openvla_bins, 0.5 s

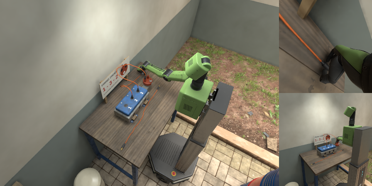R 33 -211 1940, 30 44 85, -79 -38 48, 16, tips 17 25 106, 17 69 107, 6 43 74, -10 40 66. Base. Camera 1389, 1 -62 -78

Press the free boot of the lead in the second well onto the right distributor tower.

128 128 128 128 128 128 17 128 133 128 128 121 128 128 128 128 128 128 128 128 128 128
